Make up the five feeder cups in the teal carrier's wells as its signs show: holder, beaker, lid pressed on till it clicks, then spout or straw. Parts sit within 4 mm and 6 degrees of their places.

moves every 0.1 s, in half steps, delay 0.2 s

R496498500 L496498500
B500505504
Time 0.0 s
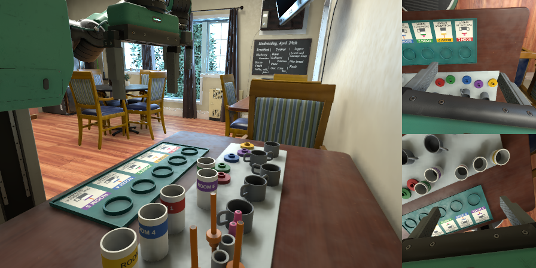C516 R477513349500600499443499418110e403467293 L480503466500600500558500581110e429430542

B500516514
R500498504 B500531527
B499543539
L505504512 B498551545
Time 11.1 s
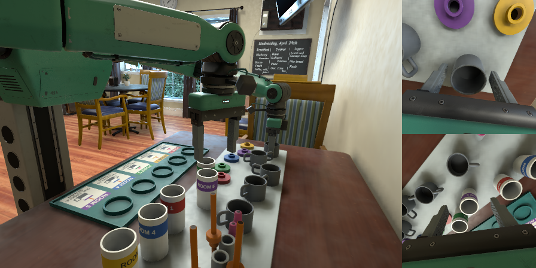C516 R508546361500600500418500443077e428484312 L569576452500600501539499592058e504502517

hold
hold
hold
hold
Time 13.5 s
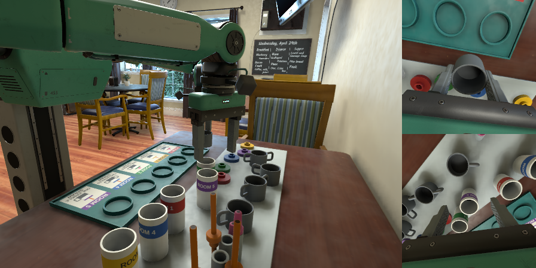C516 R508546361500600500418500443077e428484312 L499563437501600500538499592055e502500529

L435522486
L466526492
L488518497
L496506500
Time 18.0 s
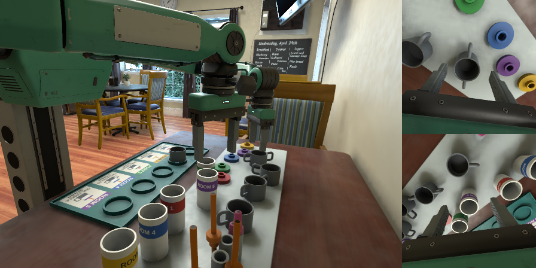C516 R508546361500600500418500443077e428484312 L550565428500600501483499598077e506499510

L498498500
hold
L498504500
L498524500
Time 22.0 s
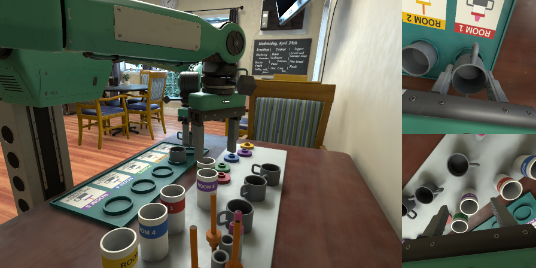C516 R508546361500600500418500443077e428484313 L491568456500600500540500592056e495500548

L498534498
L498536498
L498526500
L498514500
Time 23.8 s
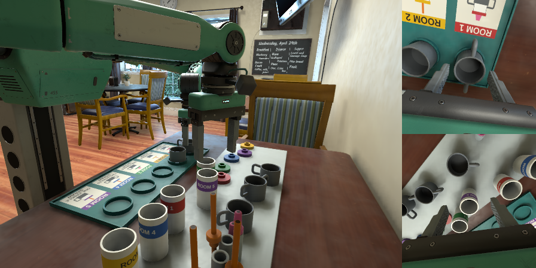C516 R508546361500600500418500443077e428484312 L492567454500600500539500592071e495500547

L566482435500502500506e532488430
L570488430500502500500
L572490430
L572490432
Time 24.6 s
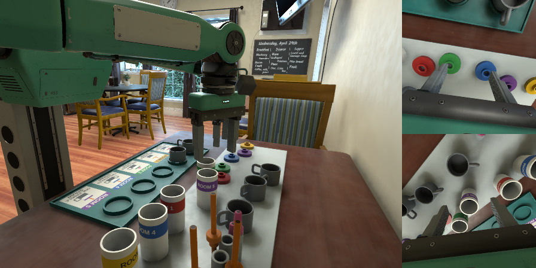C516 R508546361500600500418500443077e428484312 L522561426500600501542499591077e505498517

L572498432
L572500432500502498500
L572502432500504498500
L570506434
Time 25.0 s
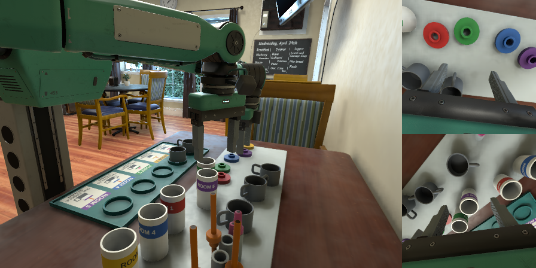C516 R508546361500600500418500443077e428484312 L538561411500600501543499590077e507497499

L557512445
L536520466
L519518485
hold
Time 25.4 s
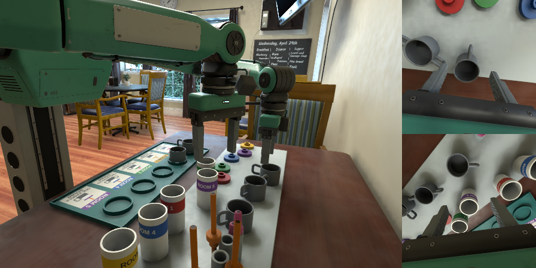C516 R508546361500600500418500443077e428484312 L550564399500600501544499590077e504498480

L500500500
hold
hold
L500524502e495506490
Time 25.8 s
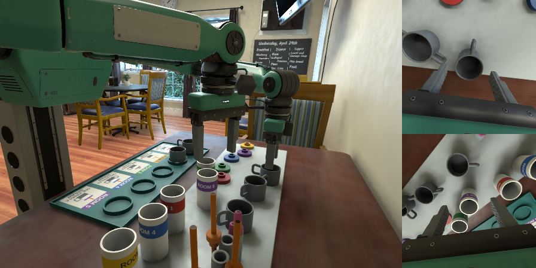C516 R508546361500600500418500443077e428484312 L551565398500600501544499590077e504499478

L502548504
L500550504
L498540502
L498522502
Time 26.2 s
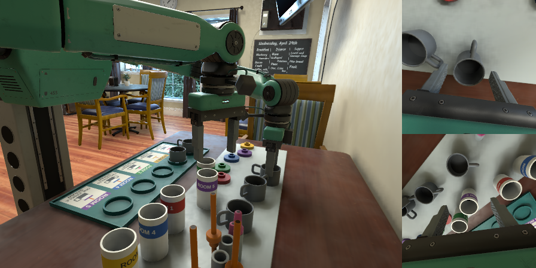C516 R508546361500600500418500443077e428484312 L552573399500600501544499590077e503502477

hold
hold
L498498502500500500474
hold
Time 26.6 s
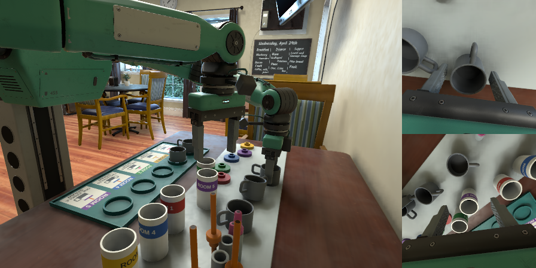C516 R508546361500600500418500443077e428484312 L552576399501600501544499590077e502504477

hold
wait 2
L498498500500500500492
hold
hold
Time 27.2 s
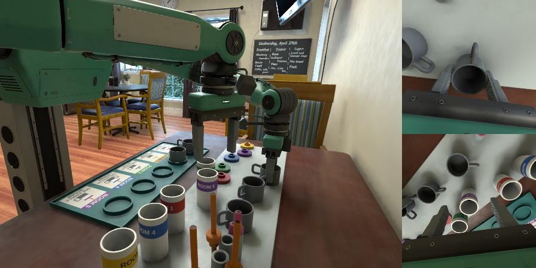C516 R508546361500600500418500443077e428484312 L552576399500600501544499590056e502504476

hold
L498482502500506500500
L498466502500514500500
L498458502498524500500
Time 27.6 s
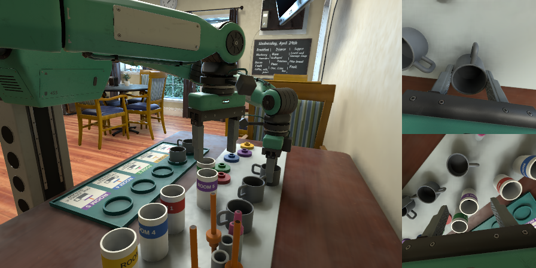C516 R508546361500600500418500443077e428484312 L552575399500600501546499589056e502503477

L496456502498532500500
L498458502500536500500
L496458502500538500500
L486464503500538500500
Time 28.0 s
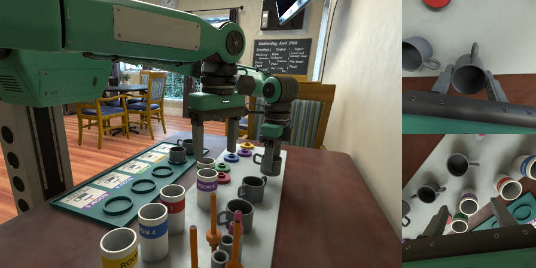C516 R508546361500600500418500443077e428484312 L552567399500600500564500577056e504499479

L472472506500538500500e507484512
L464482506500538500500
L462486508500538500500
L460492508500536500500
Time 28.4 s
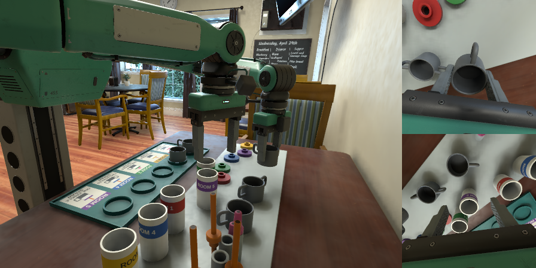C516 R508546361500600500418500443077e428484312 L547561399501600500583499555056e505496483

L460494508500536500500
L460494506502538500500
L460494508502538500500
L460496508500538500500e503496510
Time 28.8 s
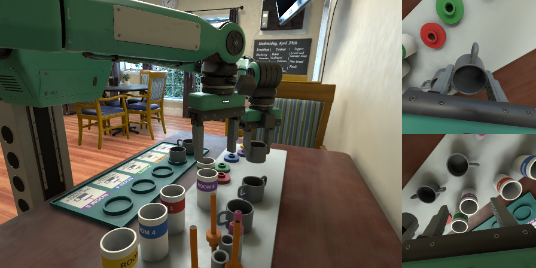C516 R508546361500600500418500443077e428484312 L539560401501600500596499529056e506496488

L460498508500538502500
L460496508500538502500
L458496506500536500500
L458498506500536500500
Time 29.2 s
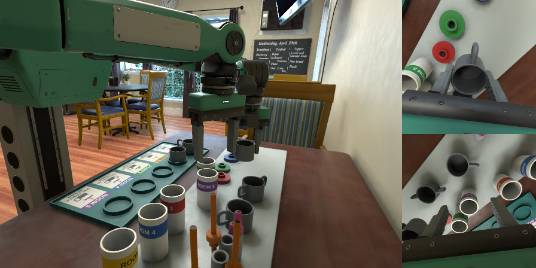C516 R508546361500600500418500443077e428484312 L530559402500600501600500501056e507495492

L460498508500538500500
L460498508500538500500
L460498508500538500500
L458500508500538500500e500498506
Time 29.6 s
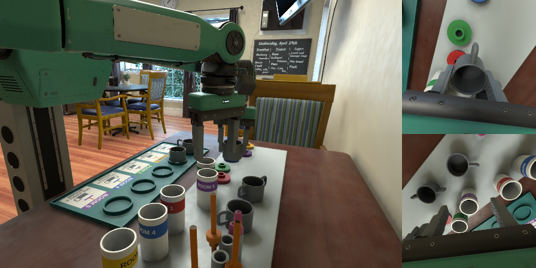C516 R508546361500600500418500443077e428484312 L521559403501600500596500473056e507495495

L460500508500538500500e502492504
L460500506500536500500e502494502
L460500506500536500500e500504502
L460498506500538500500e498506502
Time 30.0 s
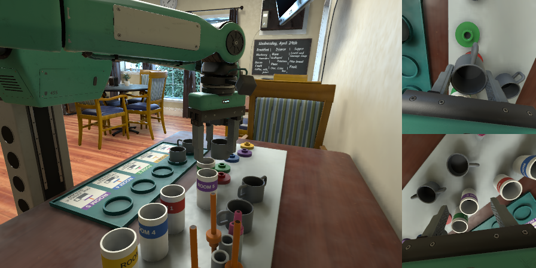C516 R508546361500600500418500443077e428485312 L513560404501600500585500447056e507494497

L460500508500538500500e500500504
L460502508500536502500
L460500506500538502500
L460500506500538500500
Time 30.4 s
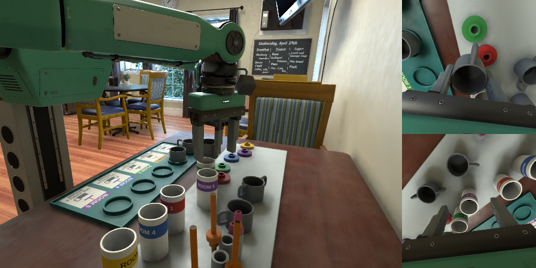C516 R508546361500600500418500443077e428484312 L504560406500600500566500425056e507494498

L458502508500538500500
L458502508500538500500
L460502508500536500500
L460502508500536500500
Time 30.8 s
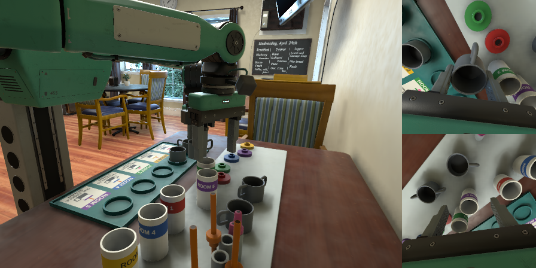C516 R508546361500600500418500443077e428484312 L496561407500600500542500409056e507494499

L460502508500538500500
L462504506500538500500
L460504506500538500500
L460504506500538500500e500496492
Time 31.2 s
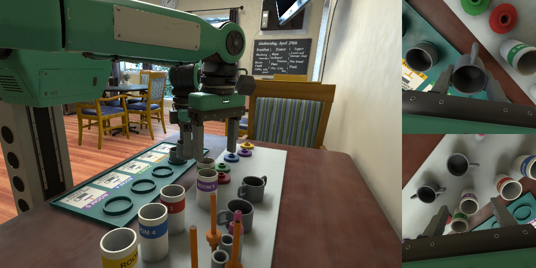C516 R508546361500600500418500443077e428484312 L487562408500600500515500401056e507495499

L460504508500536500500
L460504508500536500500
L460506506500538500500
L462510506500538500500
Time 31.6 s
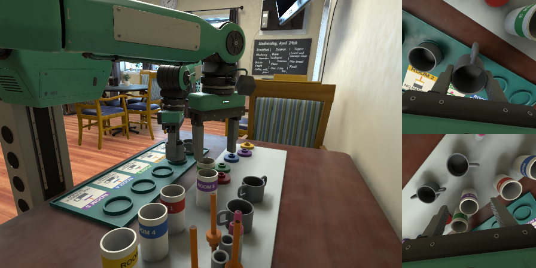C516 R508546361500600500418500443077e428484312 L479563410500600500487500401056e507495497

L466514506500534500500
L478518505500524500500
L488522503500512500500
L496516502500504500500
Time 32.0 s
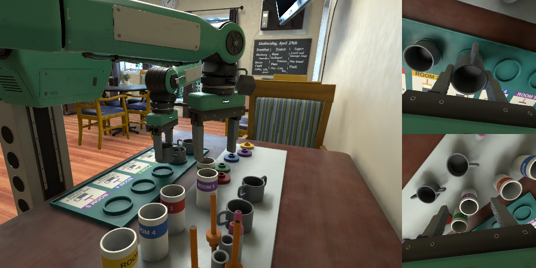C516 R508546361500600500418500443077e428484312 L472566411500600500463500407056e507496495

L498504502500502500500
hold
hold
L498516500
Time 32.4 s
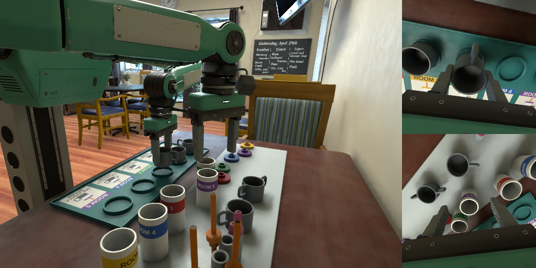C516 R508546361500600500418500443077e428484312 L472568411500600500460500408056e507497495

L496534500
L494536500
L498528500
L498514502
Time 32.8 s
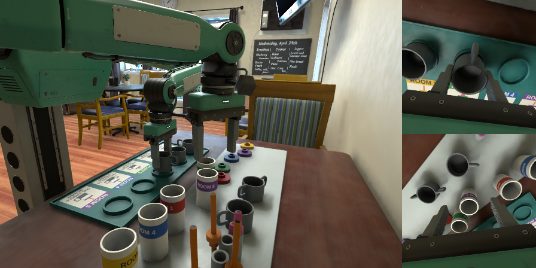C516 R508546361500600500418500443077e428484312 L471574410500600500461500408056e506501495

L498504502
hold
hold
L498498502500500500515
hold
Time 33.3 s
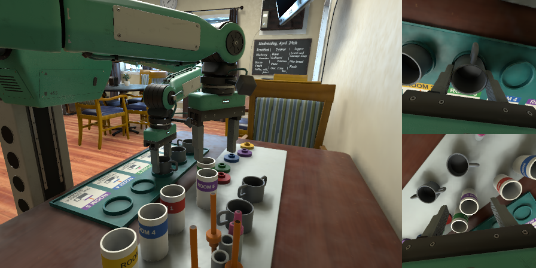C516 R508546361500600500418500443077e428484312 L471576411500600500461500408056e506502495

hold
hold
L500484500
L500460500
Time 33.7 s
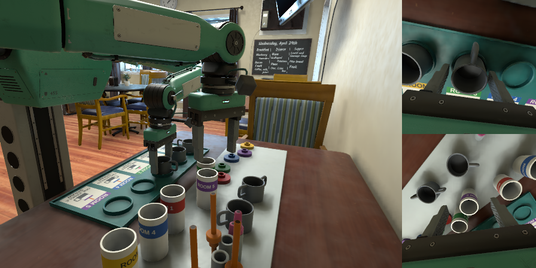C516 R508546361500600500418500443077e428484312 L471576411500600501461500408071e506502495

R502498502500504500500 L508444504e508460506
R508502506500514500500 L522442509500498500500e507460516
R513506513500524500500 L547450517500496500471
R519508515500530500500 L575462526500496500500
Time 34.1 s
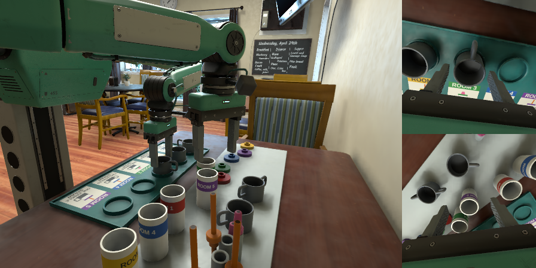C516 R508546361500600500416500445077e429484313 L473568411500600500461500408071e507495496

R523508515500534500500 L594468533500496500500
R523508517500536500500 L600470535500494500500
R523510515500536500500 L598474535500494500500
R521510515500536500500 L598474533500496498500
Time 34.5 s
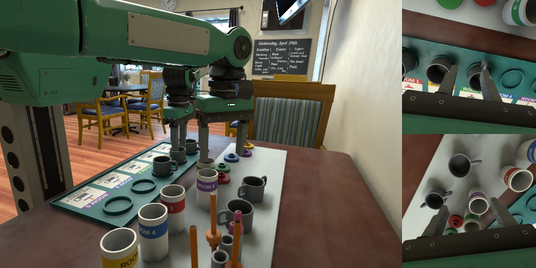C516 R513548364500600500406500466077e433486318 L490559417500600500464500407042e507490508

R521510515500538500500 L598474533500496498500
R523510515500536500500 L598476533500494498500e496484530
R523510515500536500500 L600476533500494500500e499482522
R523510515500536500500 L600476531500494500500e499486512
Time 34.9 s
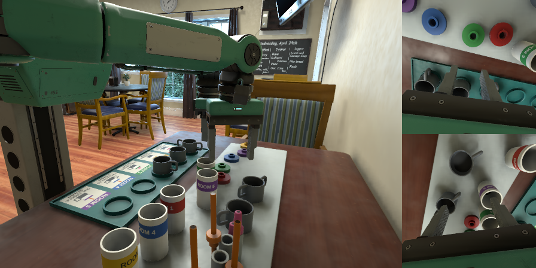C516 R518551367500600500400500493077e437487323 L512554424500600501467501405042e507486517

R521510513500536500500 L598478533500494498500e500490506
R523506513500536500500 L598476533500494498500
R519512515500536500500 L596480533
R521514515500536500500 L598480533500496498500
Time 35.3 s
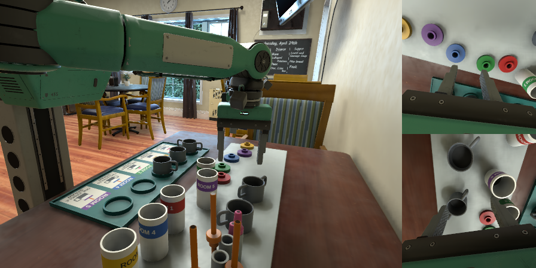C516 R524553370500600500402500521077e441489329 L534550431500600501472501404042e506483520

R521514515500536500500 L585480527500494498500
R521512513500536500500 L563484519
R519512513500536498500 L535490512
R519512513500536498500 L512494505
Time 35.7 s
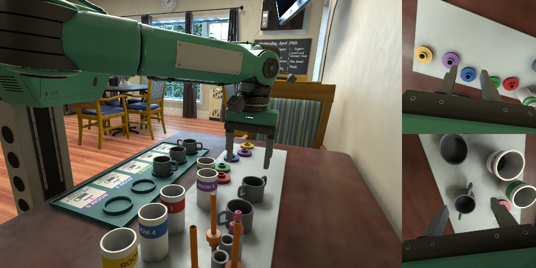C516 R529556374499600500412499547077e445491335 L554546438500600501475500403042e507483518

R517516513500536500500
R515518513500534500500
R512518509500530500500
R506518504500520500500
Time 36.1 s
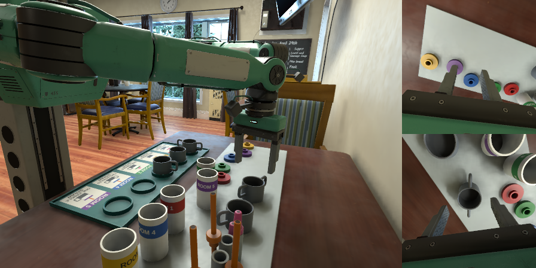C516 R534560377500600500428500569077e448493341 L557545439500600501475501403042e507483518

R500514500500512500500
hold
hold
L498498500
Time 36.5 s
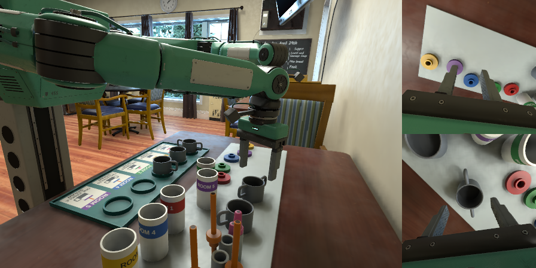C516 R536564378500600500438499578077e449495343 L557545439500600501475501403042e507483518

hold
R494504498
R486518497
R484534497
R490548495
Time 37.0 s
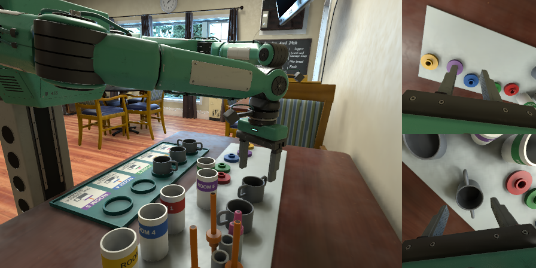C516 R535565378500600500438500578077e449496342 L557545439500600501475501403042e507483518

R496548498
R498536500
R498520500
R498506500
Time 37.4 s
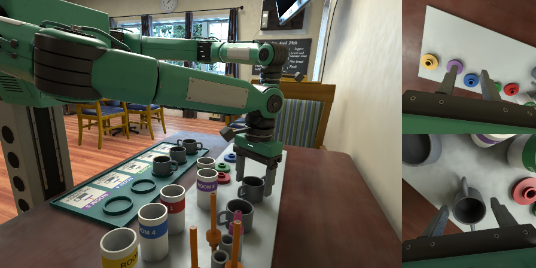C516 R534575377500600500437499578077e448501343 L557545439500600501475501403042e507483518

hold
R496498500
R496498500500500500474
hold
hold
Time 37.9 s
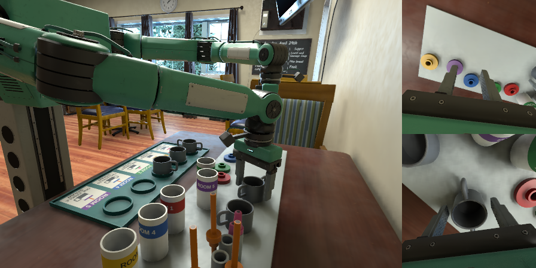C516 R534576377500600500437500578071e448502344 L557545439500600501475501403042e507483518

hold
hold
R498498500500500498492
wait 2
R496470500500506500500
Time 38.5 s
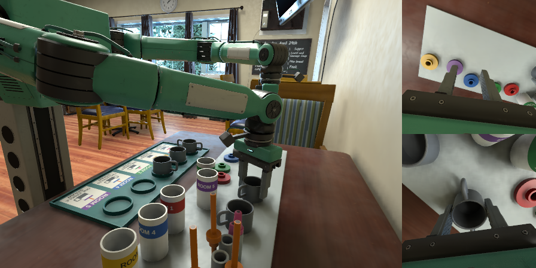C516 R534576377500600500437500578056e448502343 L557545439500600501475501403042e507483518

R496440500500512500500
R498412498500520500500
R494400500500526502500
R488406499500526500500
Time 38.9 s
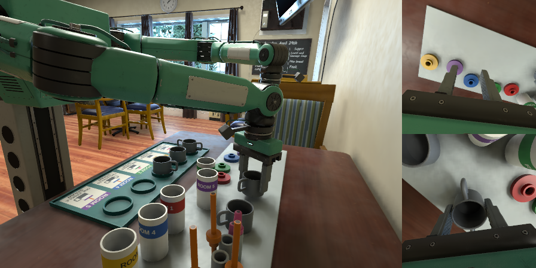C516 R534568377500600500443500582056e448496341 L557545439500600501475501403042e507483518

R476426503500524500500
R444452505500526500500
R413472509500528502500
R395484508500530502500
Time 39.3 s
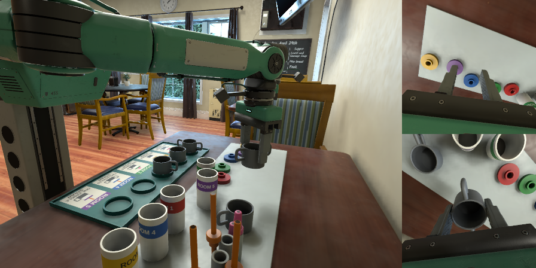C516 R530550378501600500460500592056e445488334 L557545439500600501475501403042e507483518

R391492512500532502500
R389500514500532500500
R389506514500532502500
R389508512500532502500
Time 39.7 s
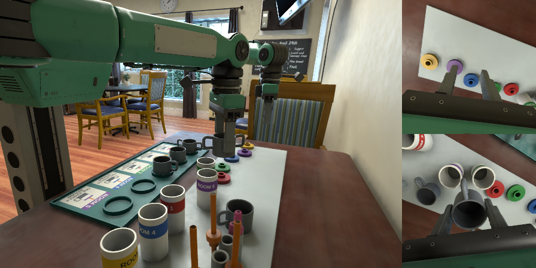C516 R508548380501600500482501598056e434487319 L557545439500600501475501403042e507483518

R389512512500530502500
R391516512502530502500
R391520512502532502500
R393528512500532500500
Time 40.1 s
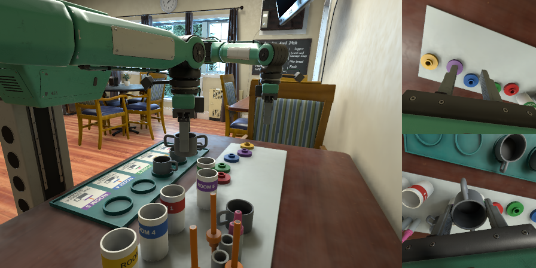C516 R485550383501600500505500600056e424490310 L557545439500600501475501403042e507483518

R401536513500532500500e467522480
R429548510500528502500e479524489
R460558506500522502500
R482560503500516502500
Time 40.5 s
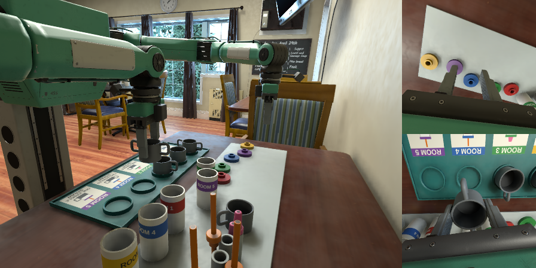C516 R463556386501600500529500596056e417494305 L557545439500600501475501403042e507482518

R494548502500510500500
R498526500
hold
hold
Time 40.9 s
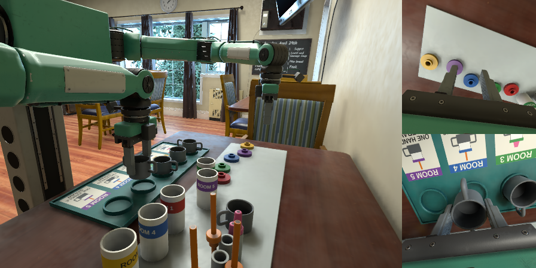C516 R460568386500600500539500592056e416500305 L557545439500600501475501403042e507483518

hold
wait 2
R503510510
R507522516
R505526512
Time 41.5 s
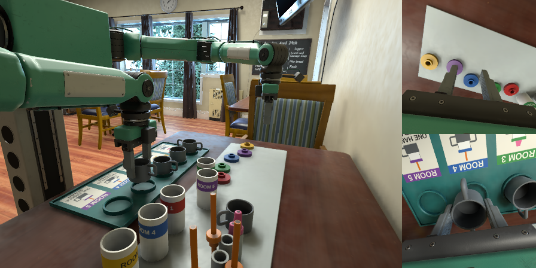C516 R460568386500600500539500592056e416501306 L557545439500600501475501403042e507482518

R502526504
R498524502
R498518500
R498510500
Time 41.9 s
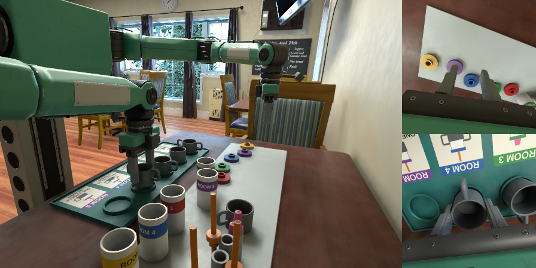C516 R461574389500600500539500592056e418505308 L557545439500600501475501403042e507482518

hold
hold
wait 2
R498500500500502500515
hold
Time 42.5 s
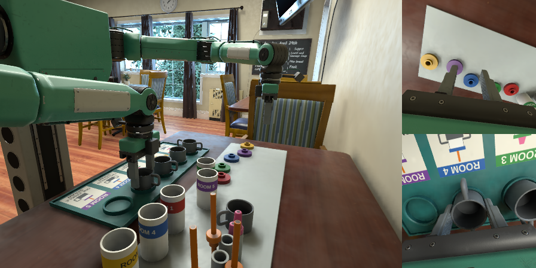C516 R461576388500600500539500592056e417505308 L557545439500600501475501403042e507482518

R498498500500500500500
hold
R498486500
R498464500
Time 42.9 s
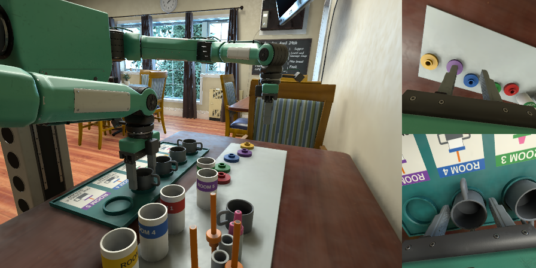C516 R461576388500600500539500592071e417505308 L557545439500600501475501403042e507483518

R502444498500498500500
R510438493500492500500
R529444480500484500500
R554454463500478500500e504460494
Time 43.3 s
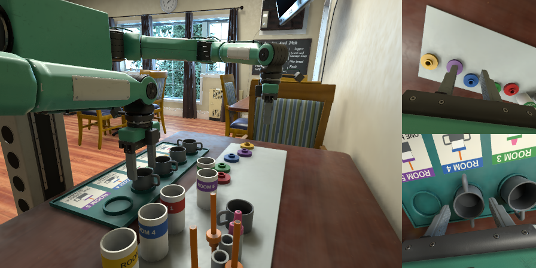C516 R462566388500600500537500593071e418500307 L557545439500600501475501403042e507482518

R571462452500474500506
R577468446500470500500
R577474446500470500500
R581478444500470498500
